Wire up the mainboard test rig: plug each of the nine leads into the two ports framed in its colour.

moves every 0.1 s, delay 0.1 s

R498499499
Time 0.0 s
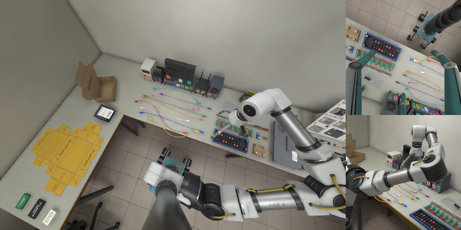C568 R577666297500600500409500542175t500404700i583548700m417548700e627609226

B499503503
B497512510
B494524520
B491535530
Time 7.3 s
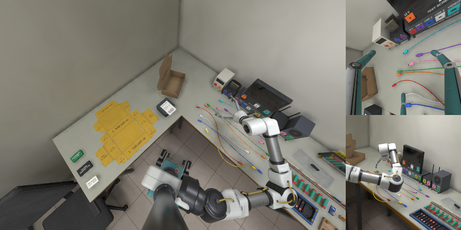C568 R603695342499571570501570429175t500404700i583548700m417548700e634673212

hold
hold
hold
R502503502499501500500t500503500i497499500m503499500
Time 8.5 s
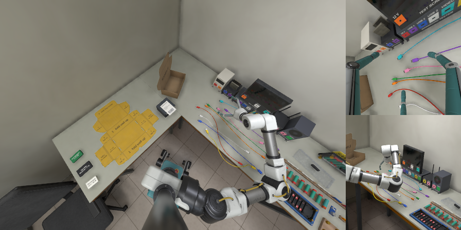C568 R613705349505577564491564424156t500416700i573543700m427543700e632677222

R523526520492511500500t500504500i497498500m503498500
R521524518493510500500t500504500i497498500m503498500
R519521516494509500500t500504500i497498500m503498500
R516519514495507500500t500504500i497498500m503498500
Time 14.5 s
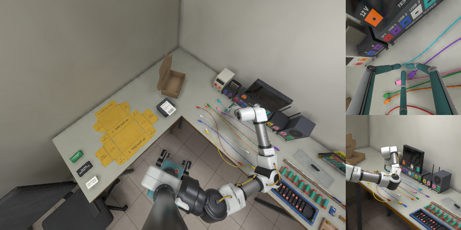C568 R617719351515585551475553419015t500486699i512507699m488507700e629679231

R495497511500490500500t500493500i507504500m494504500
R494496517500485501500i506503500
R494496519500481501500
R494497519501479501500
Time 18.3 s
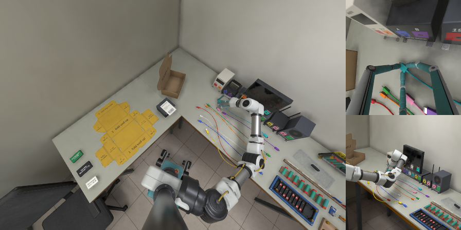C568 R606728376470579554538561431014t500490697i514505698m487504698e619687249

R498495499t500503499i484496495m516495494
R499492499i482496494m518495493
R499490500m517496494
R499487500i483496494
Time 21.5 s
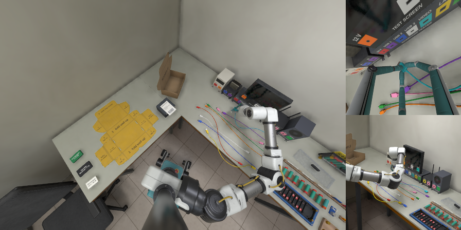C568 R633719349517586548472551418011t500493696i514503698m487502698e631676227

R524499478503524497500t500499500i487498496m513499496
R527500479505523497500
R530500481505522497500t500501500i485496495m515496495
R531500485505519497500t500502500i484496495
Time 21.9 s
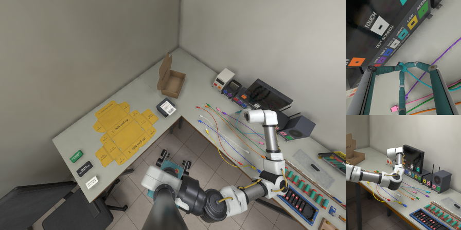C568 R643719342532584544453555431011t500492696i514503698m487503698e632675222

R530501489505516498500
R528502493503510498500i485497495m515497495
R525502497502506499500t500500499i486497496m514498496
R521501500t500499500i488498496m513499496
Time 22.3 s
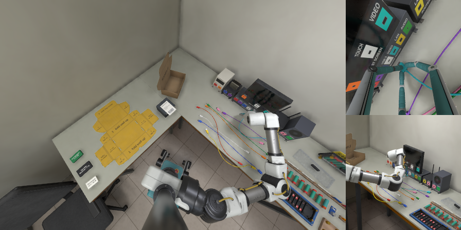C568 R654720339541581542443559442011t500493696i514503698m487502698e632675220

R517501501t500498501m512499497
R511500501t500500501i487497496m514498496
Rt500502500i486497496m514497495
Rt500501499
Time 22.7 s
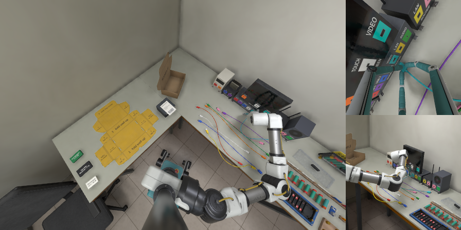C568 R659721339542581542442559444011t500492696i514503698m487502698e632675220

Rt500499500i488498496m512499496
Rt500498501i489499497m511500497
hold
Ri488498496m512499496
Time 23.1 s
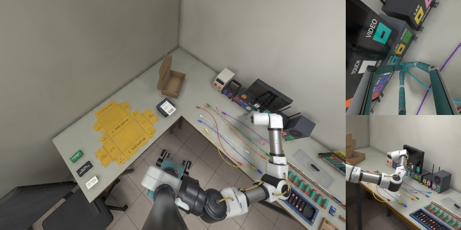C568 R660721339542580542443559444012t500491696i514503698m487502698e632675220

R499498500i489498497m511499497
R501497502i489499497
R503496505t500499500i490499497m510500497
R504496507
R504497507t500498500
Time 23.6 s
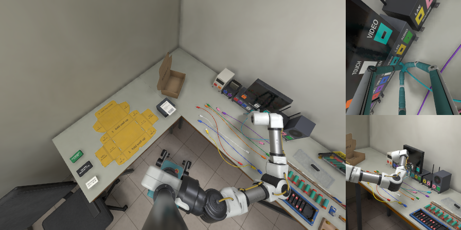C568 R660720340542580542443559444012t500491697i514503698m487503698e632675221

R504497506t500499500i489499497m511499497
R504498505t500502499i488498496m512498496
Rt500504499i485496495m515496495
Rt500505498i484495494m516496494
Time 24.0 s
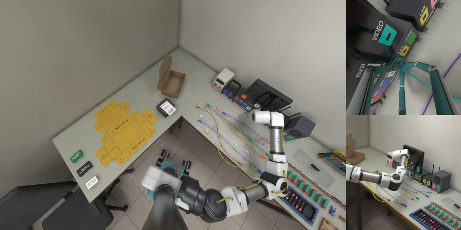C568 R662720342542581542443559443012t500491696i514504698m487503698e632675223

Rt500503499
Rt500501500i486496495m515496495
R499499500
Ri485496495
Rm514496495
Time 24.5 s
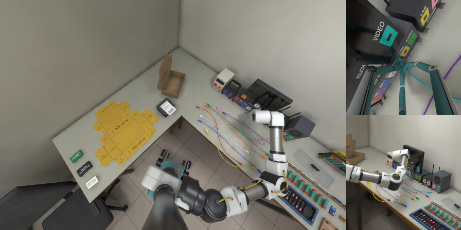C568 R662720342542581542443559444011t500492696i514504698m487503698e632675223

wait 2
R501498501
R502498502t500506498i479492492m521492492
R504498504500499500500t500508497i477491491m523491491
R505499505t500507497
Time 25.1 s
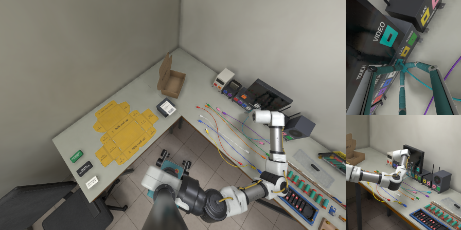C568 R663720343542581542443559443010t500494695i514504698m487504698e632675224

R506499505501499499500t500505498
R506499506t500503499
Ri477489490m523490490
Ri478489491
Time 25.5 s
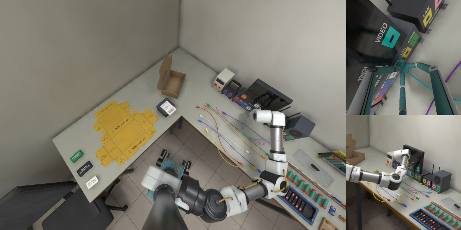C568 R664720344542580542443559443009t500496694i513506698m487505698e632675225

Rt500501500
Ri477487490m524489490
Rm525489490
Ri478488491
R505500504m524490490
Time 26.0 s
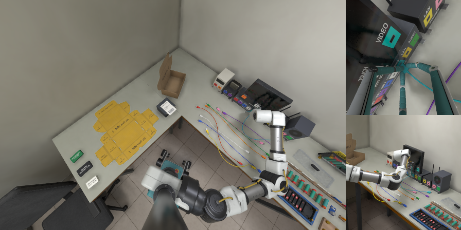C568 R665720344542580542443559443009t500496694i513506698m487505698e633675225

R506500505
R507499505m523490491
R508499506m523489490
Rt500502499i478488491m522488491
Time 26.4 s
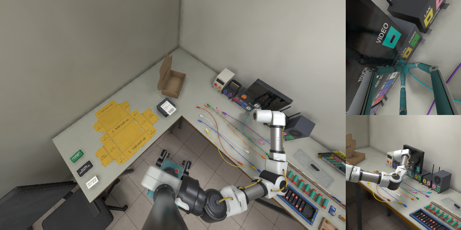C568 R665720344542581542443559443009t500497694i514508698m487507698e633675226

hold
Rt500503499i478488491
Rt500504499i476487490m524487490
Rm525487490
hold
Rt500502499i482490493m519490493
R503500502t500501499i494496498m506496498
R501501501t500499500i501500500m499500500
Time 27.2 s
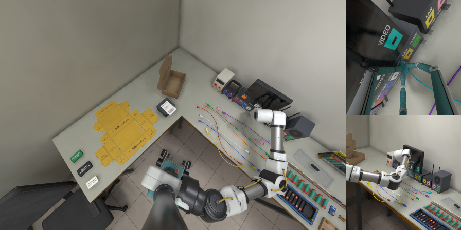C568 R666720345542580542443559443009t500498694i514508698m487507698e633675226

R500501499t500498500i501500500m499500500
R498501498t500497501i501500500m499500500
R496500497t500497501i501501500m499500500
R495499496t500496501i502501500m498501500
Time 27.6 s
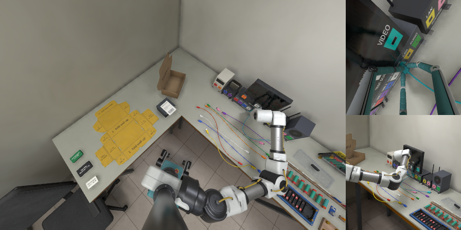C568 R665720344542580543444560443013t500496694i516509698m485507698e632675225

R494495493t500496500m498502500
R491489490t500497500i501500500m499501500
R488486483500501500500t500496501i499499500
R485486477499502500500t500492504i500500501m500501501
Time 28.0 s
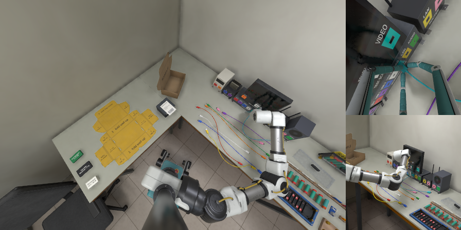C568 R663718342542580543444560443019t500492694i517509698m483509698e632674222

R483489469499505500500t500491504i500501501m499501501
R481492464499508500500t500493503i501501501m499501501
R479495458498511500500t500496501
R476497453498514500500t500497501m500501500
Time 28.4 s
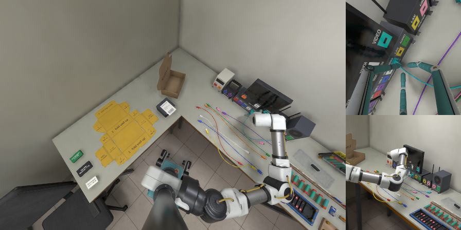C568 R658715332545580540440560447027t500481699i518510699m482510699e634673214

R474497448498517500500
R473498443498520499500
R476499440498523498500
R483501440498524497500
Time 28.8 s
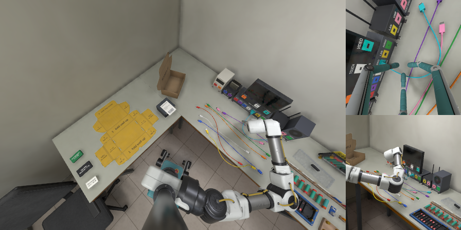C568 R650715314552580529431559458029t500479699i518510699m482511699e634671207

R501502445498525496500
R520504452499525494500
R538506463500525493500
R550507473501524492500
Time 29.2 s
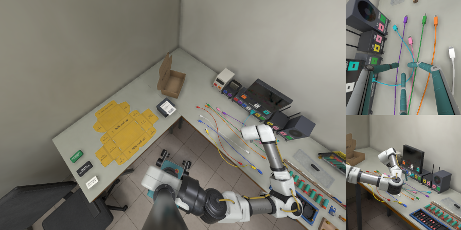C568 R653716296562578512426563478029t500479699i518510699m482511699e635670202

R556507481501522492500
R557507486502520492500
R554506491502517492500
R550505496502515492500e500503510
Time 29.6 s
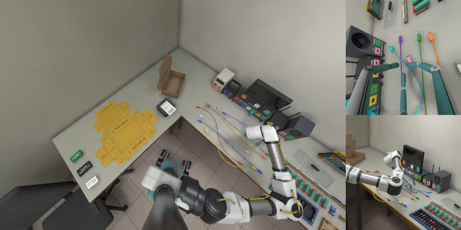C568 R671719288569572497428569497029t500479699i518510699m482511699e634671202

R545504500502512493500
R541504504502510493500
R535503505501508495500
R531502506501506496500
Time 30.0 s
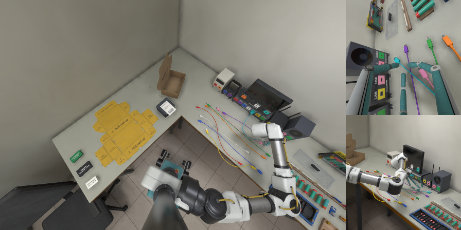C568 R687720287573567488434574508029t500479699i518510699m482511699e634672207

R525502506501504497500
R520501505
R512500503
R506499502
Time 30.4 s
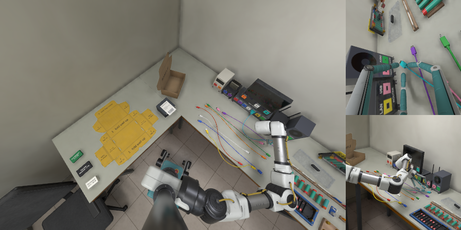C568 R695721289575565485436576512029t500479699i518510699m482511699e634673210

R501498500500500499500
hold
hold
hold
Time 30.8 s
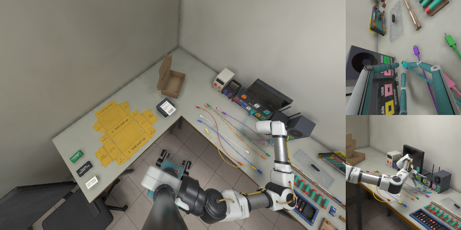C568 R696721290575564485437577512029t500479699i518510699m482511699e634673210

R506500497500497500500
R512503494500495500500
R514507493501493500500
R511511494501493499500
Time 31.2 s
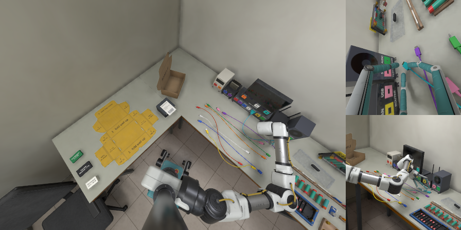C568 R700723289576565488436576509029t500479699i518510699m482511699e634673207

R506513496
R503512498500497500500
R500508499
Rt500503500i498499500m502499500
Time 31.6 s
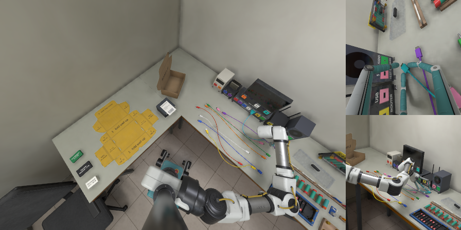C568 R702727288576564492436577507028t500479699i518510699m482510699e634673205

R499501499t500505500i496498500m504498500
R499501499t500505500
Rt500501500i500501500m500501500
Rt500504498i494498498m506498498
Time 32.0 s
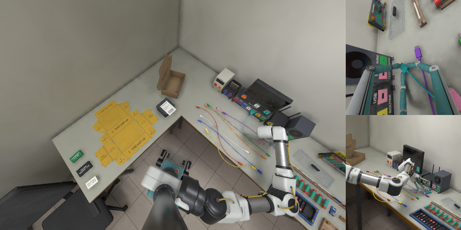C568 R702727288576564492436577507020t500484699i515507699m485508699e634673205

R499500500t500509496i487494495m513494495
Rt500515494i480490492m520490492
R499497500t500512495i478490491m521490491
R499495499t500504499i482494494m517494494
